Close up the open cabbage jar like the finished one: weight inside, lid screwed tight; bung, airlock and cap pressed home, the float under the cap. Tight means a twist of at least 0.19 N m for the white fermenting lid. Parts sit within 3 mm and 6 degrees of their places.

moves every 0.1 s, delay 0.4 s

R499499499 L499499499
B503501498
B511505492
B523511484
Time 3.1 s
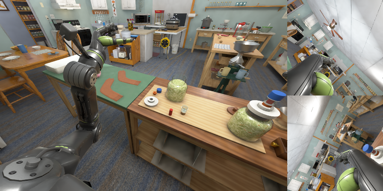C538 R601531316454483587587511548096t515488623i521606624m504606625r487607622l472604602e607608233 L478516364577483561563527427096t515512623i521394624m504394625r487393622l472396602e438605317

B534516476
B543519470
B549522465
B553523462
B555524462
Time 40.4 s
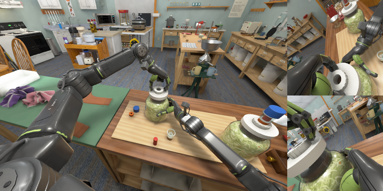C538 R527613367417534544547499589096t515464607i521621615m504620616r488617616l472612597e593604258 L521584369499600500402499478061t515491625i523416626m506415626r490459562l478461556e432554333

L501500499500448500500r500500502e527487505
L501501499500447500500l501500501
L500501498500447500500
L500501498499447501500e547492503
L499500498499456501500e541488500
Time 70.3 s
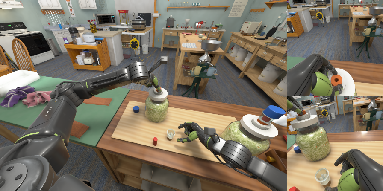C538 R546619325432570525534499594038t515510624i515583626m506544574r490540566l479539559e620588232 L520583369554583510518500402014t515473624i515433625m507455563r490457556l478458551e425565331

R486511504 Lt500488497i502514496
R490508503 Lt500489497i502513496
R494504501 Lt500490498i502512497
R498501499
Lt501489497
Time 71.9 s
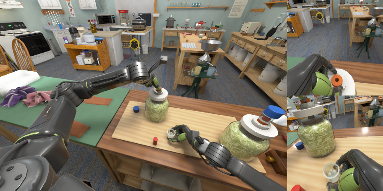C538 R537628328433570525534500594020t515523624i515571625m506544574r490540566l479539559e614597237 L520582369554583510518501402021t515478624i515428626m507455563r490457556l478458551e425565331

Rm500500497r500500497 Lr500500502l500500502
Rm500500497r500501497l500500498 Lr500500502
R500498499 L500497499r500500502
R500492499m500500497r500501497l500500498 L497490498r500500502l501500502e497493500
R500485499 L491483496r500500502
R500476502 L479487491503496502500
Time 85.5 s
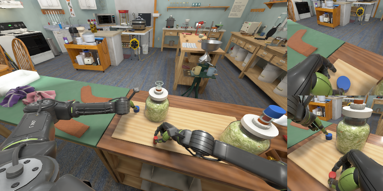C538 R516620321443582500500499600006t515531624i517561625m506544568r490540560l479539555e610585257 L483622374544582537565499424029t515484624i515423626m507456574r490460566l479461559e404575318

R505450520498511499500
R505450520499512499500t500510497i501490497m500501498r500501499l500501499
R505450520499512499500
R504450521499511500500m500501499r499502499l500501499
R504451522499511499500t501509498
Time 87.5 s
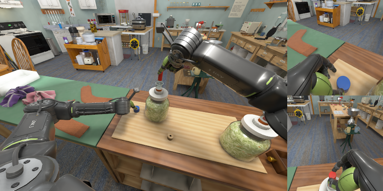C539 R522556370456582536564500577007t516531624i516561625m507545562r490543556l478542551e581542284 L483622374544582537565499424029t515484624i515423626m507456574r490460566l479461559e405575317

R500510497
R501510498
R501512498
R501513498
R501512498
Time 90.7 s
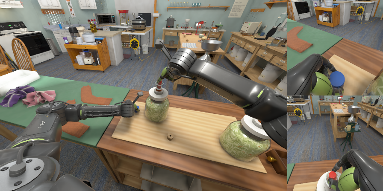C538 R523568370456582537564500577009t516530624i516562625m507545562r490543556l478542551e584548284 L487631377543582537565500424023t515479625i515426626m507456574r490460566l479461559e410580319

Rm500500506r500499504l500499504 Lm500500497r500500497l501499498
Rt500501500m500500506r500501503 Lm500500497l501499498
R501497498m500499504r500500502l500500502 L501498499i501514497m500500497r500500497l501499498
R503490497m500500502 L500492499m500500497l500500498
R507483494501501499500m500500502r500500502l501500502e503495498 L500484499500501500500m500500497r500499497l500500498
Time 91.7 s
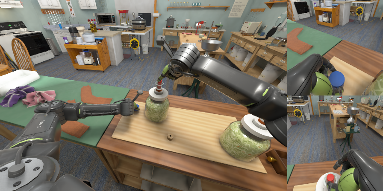C539 R526564367459583538565497576021t515522624i515572625m507543574r490541565l479539559e586547282 L487625377544582536563500422022t515478624i515427625m507456565r490459558l479460553e409578319

R535515469500497506500 L509447495500509500500e498480503
R532513472500496508500 L511448495500509500500e502480505
R528511475500496508500 L512447495500509500500r499499499e504480506
R521507480499496507500 L514448495500508500500
R516505485499497505500 L516449495500508499500
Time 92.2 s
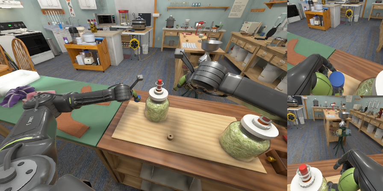C538 R542569354463582544568492573021t515522624i515572625m507543574r490540566l478539560e601551273 L490602376548583530552500415022t515478624i515427625m507455562r490458557l478459551e406570320

R509502492500498503500 L520451494500509499500
L523452494500509500500
L529457493500509500500
L534464493501510499500e528484513
L535480493501509500500e526489511
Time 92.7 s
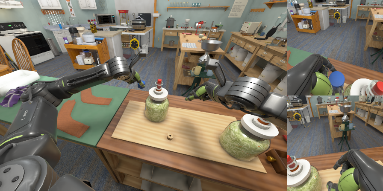C538 R553574343451577541564500577021t515522624i515572625m507543574r490540566l478539560e616558257 L497575373552582522538500408022t515478624i515427625m507455562r490457556l478459551e409560324

L532494494500508500500e524496509
R500499498 L526504495500506500500e517500506
L517506497500503500500e511503504
L508504498
hold
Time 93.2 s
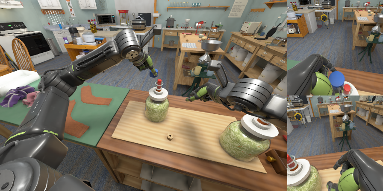C538 R553574343450577541563500578021t515522624i515572625m507543574r490540566l478539560e617559256 L515558370555582512520500402022t515478624i515427625m507455562r490457556l478459551e424552331

hold
hold
hold
L500506498
L500513498
L500514498500501500500
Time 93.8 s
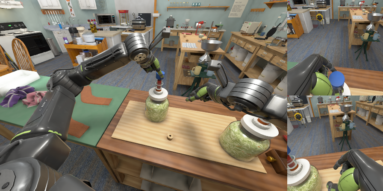C538 R553574343450577541563500578021t515522624i515572625m507543574r490540566l478539560e617559256 L520561369556582510518500402022t515478624i515427625m507455562r490457556l478459551e428553332

L500510498
L500507498
L500506499
L500505499
L500503499
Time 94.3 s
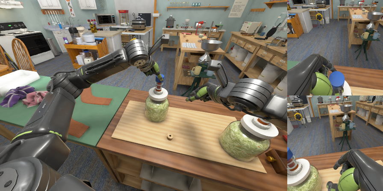C538 R553574343450577541563500578021t515522624i515572625m507543574r490540566l478539560e617559256 L520566369556582510517500401022t515478624i515427625m507455562r490457556l478459551e426555332

L500501499
hold
hold
L500499499t501480495i503519495
L499498498t501479495i503521495
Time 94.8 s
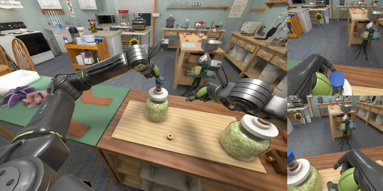C538 R553574343450577541563500578021t515522624i515572625m507543574r490540566l478539560e617559256 L520569369556582510517500401022t515478624i515427625m507455562r490457556l478459551e426557332

L499501498t501478495
L500505499
L500508499
L500511499
L500511499
hold
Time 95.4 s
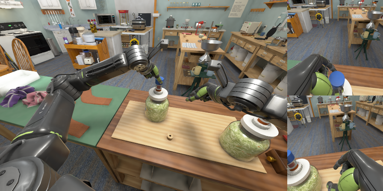C538 R553574343450577541563500578021t515522624i515572625m507543574r490540566l478539560e617559256 L520569369556582510517500401022t515478624i516427625m507455562r490457556l478459551e425557332

hold
hold
L501506499t499484496i501516496
L501503499t499495499i500506499
L501502499t500501500i500499500
L500501499t500503500i500497500
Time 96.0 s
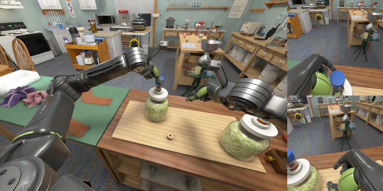C538 R553574344450577541563500578021t515522624i515572625m507543574r490540566l478539560e617559256 L520570369557582510517501401021t517477624i516427625m507455562r490457556l478459551e425558332

L498495498t500504500i500495500
L496486497t499512500i500488500m500501505r500500503l500501502
L491477493i500492500m500502507r500501504l500502505
Re501500500 L486474487t499507500i499496500m500501508r500502507l500501504e491486497
L479477477i499500500m499500506r500501504
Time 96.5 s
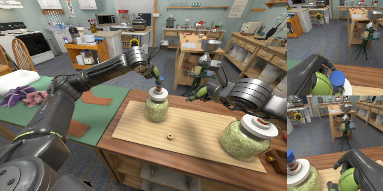C538 R553574343450577541563500578021t515522624i515572625m507543574r490540566l478539560e617559256 L520570369556582509517500401026t517480624i516424625m507455562r490457556l478459551e425558332

L474484468m499500505r500499503l501500502
L473489465m500500503r500500502
L475493467500500500500r500500502
L480495473l500500502
L485496480r500500502
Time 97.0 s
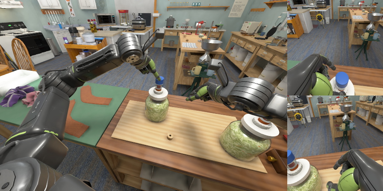C538 R553573343450577541563500578021t515522624i515572625m507543574r490540566l478539560e617558256 L514559364556582510517500401040t516491624i515416625m506457571r490459562l478460556e421552330

L492498488
L498499495r500501501
Ll501501501
hold
hold
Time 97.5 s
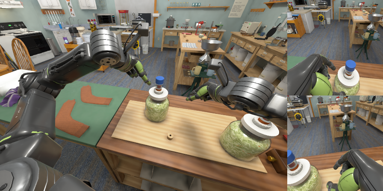C538 R553573343450577541563500578021t515522624i515572625m507543574r490540566l478539560e617558256 L502556349556582510517501402040t515491624i515416625m506457574r490459565l478460558e411551325

hold
hold
hold
hold
hold
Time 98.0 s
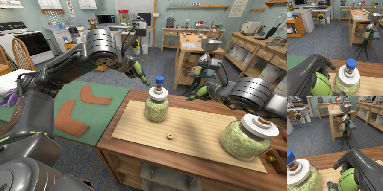C538 R553573343450577541563500578021t515522624i515572625m507543574r490540566l478539560e617558256 L501556348556582510517500401040t515491624i515416625m506457574r490460566l479461560e410551324

hold
hold
hold
hold
hold
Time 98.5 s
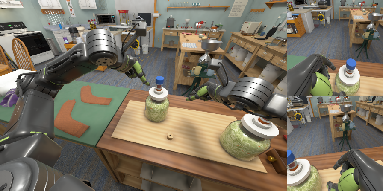C538 R553573343450577541563500578021t515522624i515572625m507543574r490540566l478539560e617558256 L501556348556582510517500401040t515491624i515416625m506457574r490460566l479461560e410551324

done
